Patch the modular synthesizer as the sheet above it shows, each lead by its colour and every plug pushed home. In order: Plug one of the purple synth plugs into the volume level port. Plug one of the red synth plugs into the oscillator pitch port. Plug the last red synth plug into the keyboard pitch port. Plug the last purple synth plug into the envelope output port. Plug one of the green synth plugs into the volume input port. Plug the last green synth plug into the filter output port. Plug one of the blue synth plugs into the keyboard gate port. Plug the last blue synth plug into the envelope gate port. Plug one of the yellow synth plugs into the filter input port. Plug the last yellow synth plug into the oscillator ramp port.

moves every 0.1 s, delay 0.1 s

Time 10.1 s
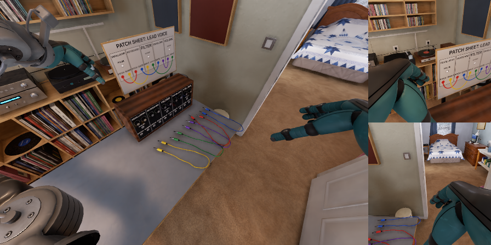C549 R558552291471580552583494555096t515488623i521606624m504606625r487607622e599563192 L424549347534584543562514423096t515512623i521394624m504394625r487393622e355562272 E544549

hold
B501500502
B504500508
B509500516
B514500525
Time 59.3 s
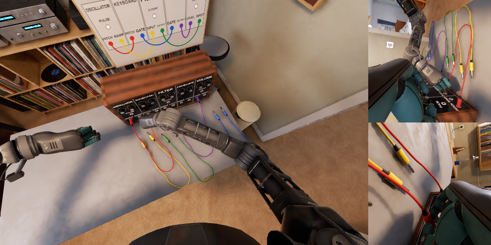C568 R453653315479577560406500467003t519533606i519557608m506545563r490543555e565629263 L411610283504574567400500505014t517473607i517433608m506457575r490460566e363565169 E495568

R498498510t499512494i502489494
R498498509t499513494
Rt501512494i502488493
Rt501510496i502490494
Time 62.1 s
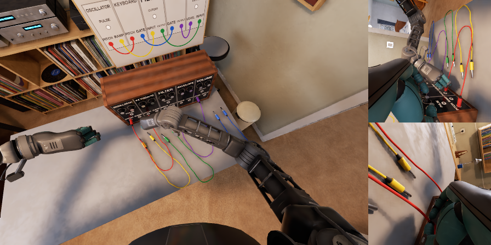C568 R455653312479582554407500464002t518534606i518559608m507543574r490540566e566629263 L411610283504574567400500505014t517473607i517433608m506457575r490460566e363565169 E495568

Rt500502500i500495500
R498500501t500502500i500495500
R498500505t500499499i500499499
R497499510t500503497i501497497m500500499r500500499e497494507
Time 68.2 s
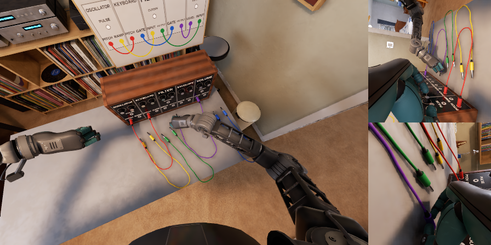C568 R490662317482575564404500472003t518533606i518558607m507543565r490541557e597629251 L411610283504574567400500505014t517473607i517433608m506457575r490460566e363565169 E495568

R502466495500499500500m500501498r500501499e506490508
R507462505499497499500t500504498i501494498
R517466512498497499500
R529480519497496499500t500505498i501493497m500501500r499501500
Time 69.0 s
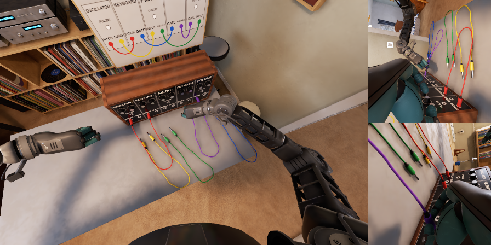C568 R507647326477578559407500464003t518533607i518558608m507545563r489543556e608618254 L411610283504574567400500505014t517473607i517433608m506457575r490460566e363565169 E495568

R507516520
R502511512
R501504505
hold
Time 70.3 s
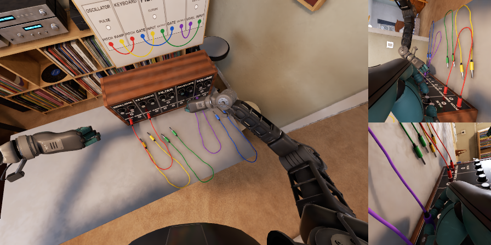C568 R510652336477577559408501462003t518533607i518558608m507545563r489543556e605618257 L411610283503574567400500505014t517473607i517433608m506457575r490460566e363565169 E495568

R497499507
R498499506
R499499505i502493496
Rt500506497i502492496
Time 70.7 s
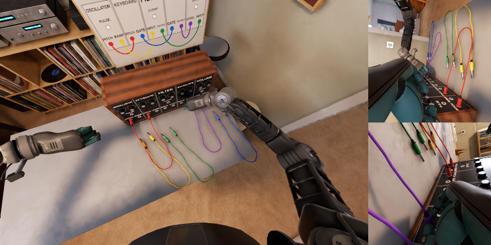C568 R509652338477577559408501462003t518533606i518558608m507545563r489543556e603618259 L411610283503574567400500505014t517473607i517433608m506457575r490460566e363565169 E495568

Rt499508496i501491495
Rt499509496i501490495
Rt500507496i501492496
R500500501500501500500t500502499i501497499
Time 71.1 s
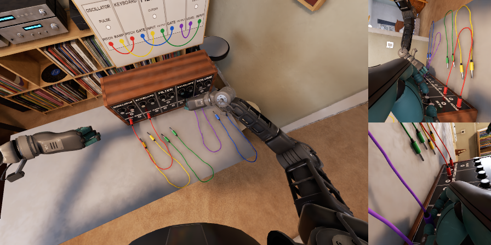C568 R508652338477577559408501462003t518533607i518558608m507545563r489543556e603618259 L411610283503574567400500505014t517473607i517433608m506457575r490460566e363565169 E495568

R500501500500503500500t501499500i501501500
R500501500500503500500t500496500i500503500
R501501499t500495502i500504500
R503501494t500497500
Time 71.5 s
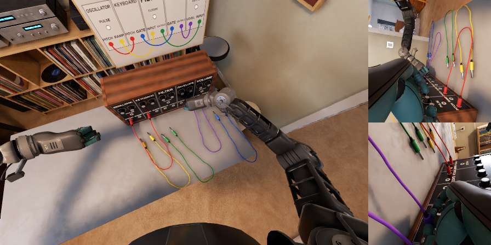C568 R508652338478577560407501464006t518532607i519559608m507545563r489543556e603619258 L411610283503574567400500505014t517473607i517433608m506457575r490460566e363565169 E495568

R505501490t500498500i500502500
R505501488t500500499i500502500m500499502r500499502
R504501488t500505500i500495500m499498511r501497510
R504500491
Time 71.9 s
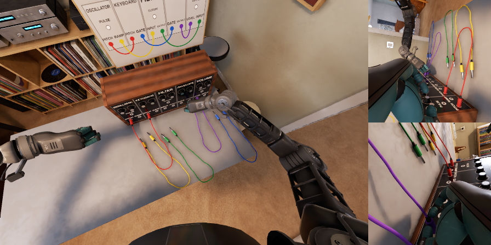C568 R510652335478577560406501465010t518529607i519563608m507545563r489543557e606619256 L411610283504574567400500505014t517473607i517433608m506457575r490460566e363565169 E495568

R503500494t500505500i500495500
Ri500495500
R499500499i500495500
R498500500t499502499i500495499
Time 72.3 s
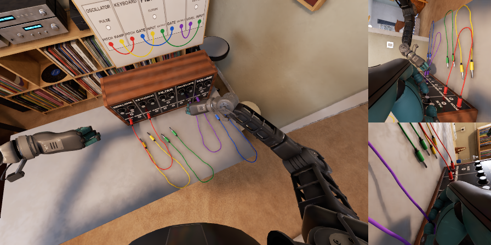C568 R511653332478577560406501465000t518535607i519556608m506543574r490540566e608619254 L411610283504574567400500505014t517473607i517433608m506457575r490460566e363565169 E495568

R498500501t499503499
R498499505t499500499i500499499
R497497510t500503498i501495498m500501499r500500499
R495496515t501507496i502492495m500500497r500500497
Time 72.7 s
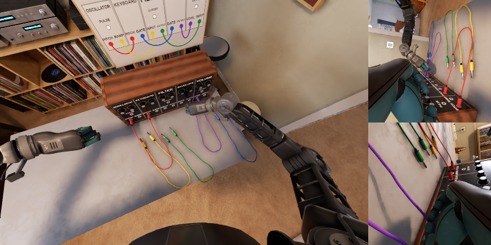C568 R510653332478577560406501465000t518535606i519554608m506543574r490540566e607619255 L411610283503574567400500505014t517473607i517433608m506457575r490460566e363565169 E495568

R494497516t501510495i502490494
R495496518m500500497r500500497
R495494519m500500497r500500497
R496494515m500500497r500500497
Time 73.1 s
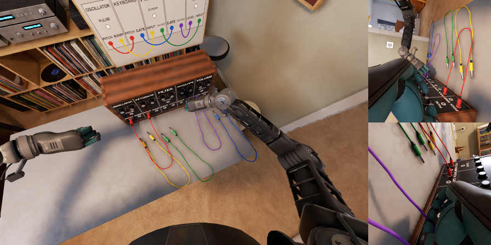C568 R509652337478578559407501464000t519535606i521554608m506543570r490540563e603619258 L411610283503574567400500505014t517473607i517433608m506457575r490460566e363565169 E495568

R498495512m500500497r500500497
R499497507
R500499502m501500497r500501497
R500501500
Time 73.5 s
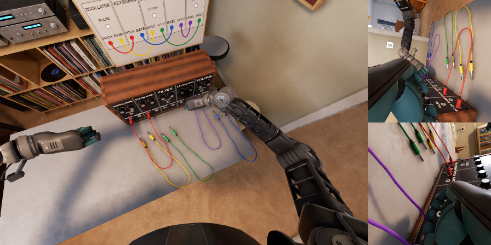C568 R508652338478578559407501464000t520535606i521554608m506543567r490540559e603619259 L411610283504574567400500505014t517473607i517433608m506457575r490460566e363565169 E495568

R501501498m500500498
Rt499505497i500495496m500500501r500500502
R502500499t499497500i498505499m500500506r500499506
R502499500t499492501i497513500m500501508r500500507
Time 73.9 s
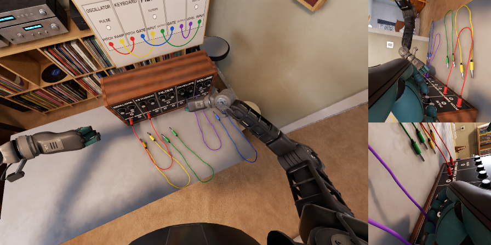C568 R509653337478577560406501465000t518536606i520553608m507543564r490541557e604619257 L411610283503574567400500505014t517473607i517433608m506457575r490460566e363565169 E495568

R502499500t499491501i498514500m500500506r500499506
Rm500500504r500500504
Ri499503500
hold
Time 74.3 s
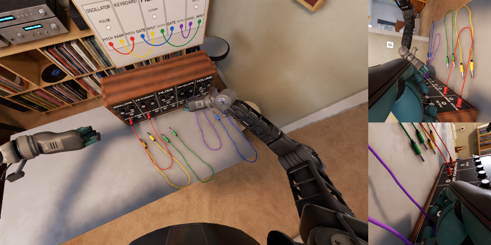C568 R509652337478577560406501465013t517528606i518567608m507543573r490540566e604619257 L411610283503574567400500505014t517473607i517433608m506457575r490460566e363565169 E495568

hold
R503491495i500499500
R503482488t501498501
R496482479500496500500t501499500
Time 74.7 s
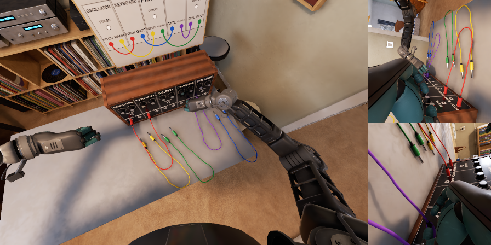C568 R510650335478577560406501465014t517527606i517567608m507543574r490540566e605618257 L411610283503574567400500505014t517473607i517433608m506457575r490460566e363565169 E495568

R486489472499492500500
R478495466499488500500t500501500e500499502
R474497464499487500500
R474498463499486499500
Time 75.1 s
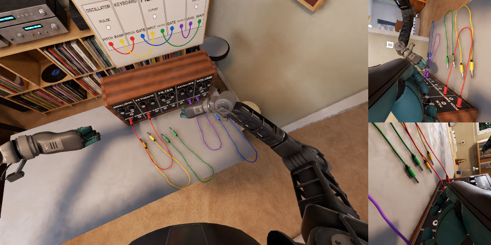C568 R503645323471578556412501453014t518526607i517567608m507543574r490540566e607617256 L411610283503574567400500505014t517473607i517433608m506457575r490460566e363565169 E495568

R473499463499486499500
R473502463499487500500
R474505464499489500500
R479510469499493500500
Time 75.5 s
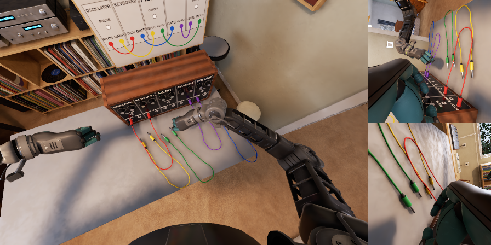C568 R491646307462579549422501437013t518527607i517567608m507543574r490540566e603619258 L411610283503574567400500505014t517473607i517433608m506457575r490460566e363565169 E495568

R485512476
R492508486
R497503495
hold
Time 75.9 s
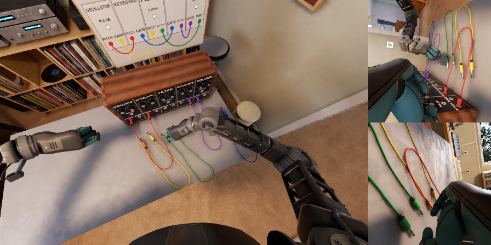C568 R486649298460579547425501434013t518527607i517567608m507543574r490540566e600622257 L411610283503574567400500505014t517473607i517433608m506457575r490460566e363565169 E495568

hold
R499512502
R498525504
R497530503
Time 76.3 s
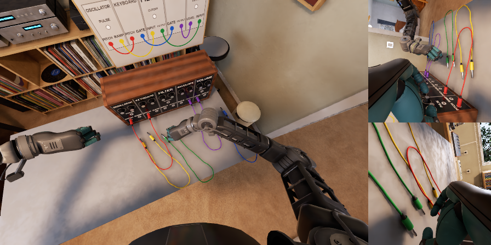C568 R485653299460579547425501434013t517527607i517567608m507543574r490540566e600623256 L411610283503574567400500505014t517473607i517433608m506457575r490460566e363565169 E495568

R497527502
R498521502
R500515501t500505500i501495500
R500509500
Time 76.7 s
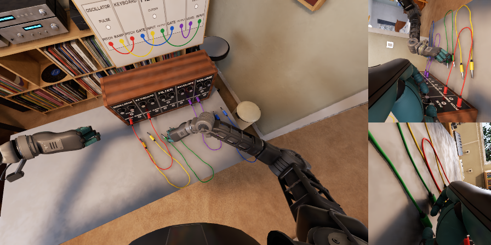C568 R484663300460579546425501434013t517527607i517567608m507543574r490540566e598626254 L411610283503574567400500505014t517473607i517433608m506457575r490460566e363565169 E495568

R500504500i501495500
Ri500495500
Rt500501500
Rt500502500i500495501
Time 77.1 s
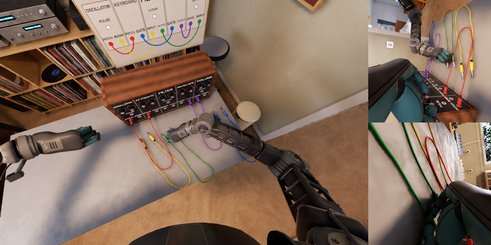C568 R484664300460579547425501434005t517532607i518560608m507543574r490540566e598626254 L411610283503574567400500505014t517473607i517433608m506457575r490460566e363565169 E495568

Rt500503500i500495500
Rt500501499i500499499
Rt501505497i501495497m500500498r500500498
Rt502510494i502491494m500500497r500500497
Rt501510495i502490495m500500497r500500497
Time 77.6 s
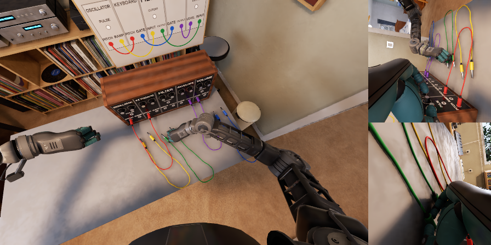C568 R484664300460579547425501434003t517533606i518558607m507543573r490540566e598626254 L411610283503574567400500505014t517473607i517433608m506457575r490460566e363565169 E495568

Rt501511495i502489495m500500497r500500497
Rm500500497r500500497
R501499500i502489494m500500497r500500497
R501492500m500500497r500500497
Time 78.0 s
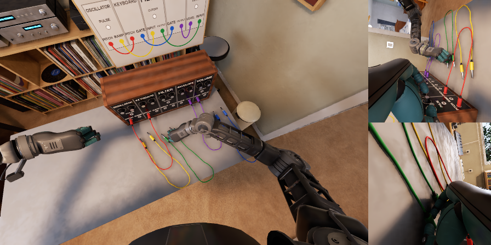C568 R484664300460579547425501434002t517534606i518558608m507543569r490540562e598626254 L411610283503574567400500505014t517473607i517433608m506457575r490460566e363565169 E495568

R502482500500501500500t501510495i502490495m500500497r500501497
R504471502500503500500t500506497i501494497m500500497r500501497
R508465504499505500500t500505498m500500497
R516466510499506499500i501495497m500501498r500501498
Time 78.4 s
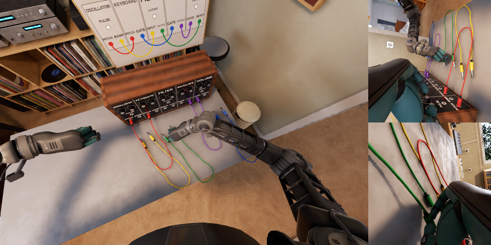C568 R485657300461579547424501435003t517533606i518558608m507544565r490541558e599625255 L411610283504574567400500505014t517473607i517433608m506457575r490460566e363565169 E495568

R524473517499507499500
R533484524499507500500m500501499r499501499
R538493529499507500500
R540499531499508499500
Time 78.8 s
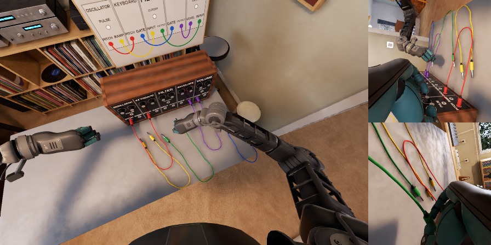C568 R495646306466580550418500443003t517533607i518558608m507545563r490542556e605620255 L411610283504574567400500505014t517473607i517433608m506457575r490460566e363565169 E495568

R539500531499508499500
R540500531499507499500
R540500531499507499500
R540500531499508499500
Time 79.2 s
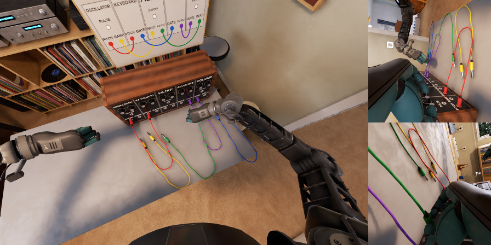C568 R512646320472581552412500452003t517533607i518558608m507545562r489543556e613615253 L411610283504574567400500505014t517473607i517433608m506457575r490460566e363565169 E495568

R538501531499507499500
R531505529499506500500
R523509527500504500500
R513514524
